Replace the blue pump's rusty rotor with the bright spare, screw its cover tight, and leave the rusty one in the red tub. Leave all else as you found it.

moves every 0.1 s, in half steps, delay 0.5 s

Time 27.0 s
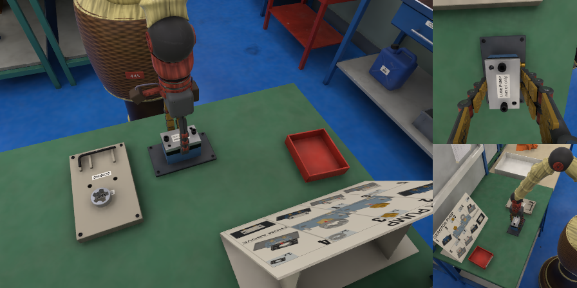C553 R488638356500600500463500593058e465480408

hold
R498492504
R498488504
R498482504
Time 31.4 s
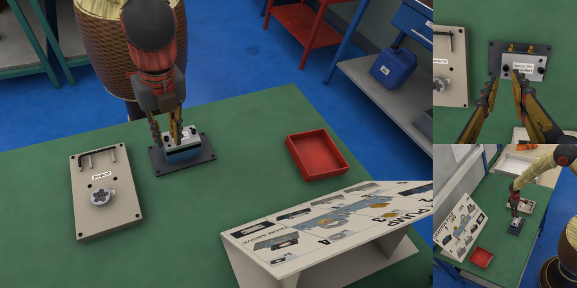C553 R481627347500600500591500541025e459476409

R477498512
R475496524
R473496537
R470496544
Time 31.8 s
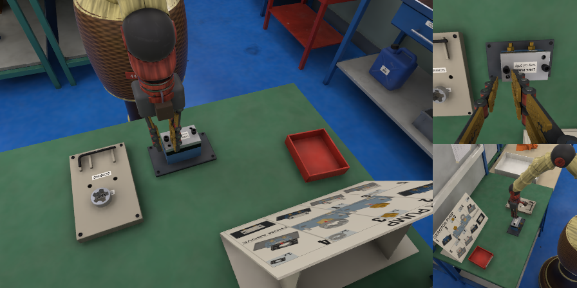C553 R481631347500600501593500537026e460478407

R474496539
R486498534
R500496516
R514496485
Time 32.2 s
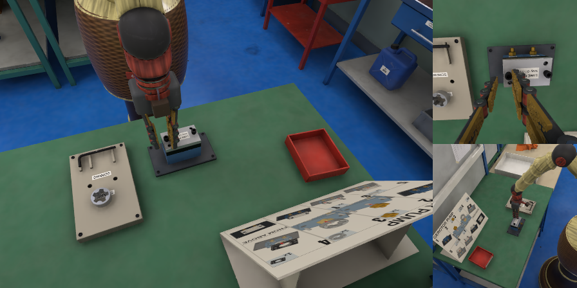C553 R479631350501600500593499537027e459477408

R522498459
R510498459
R492498475
R490494480
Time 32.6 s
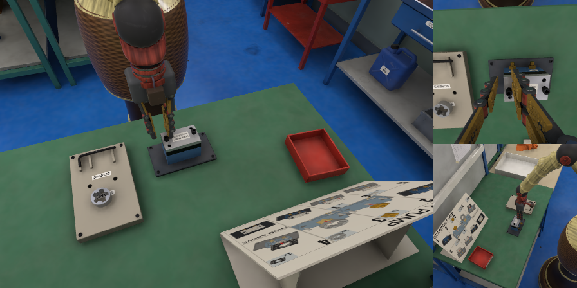C553 R476631357501600500593499538026e457474412

R494494475
R496494474
R493496485
R483496510
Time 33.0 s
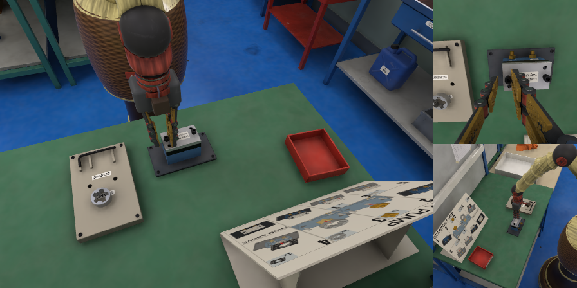C553 R479631350500600501593500537026e459477409

R475494532
R469496549
R469496554
R484496543
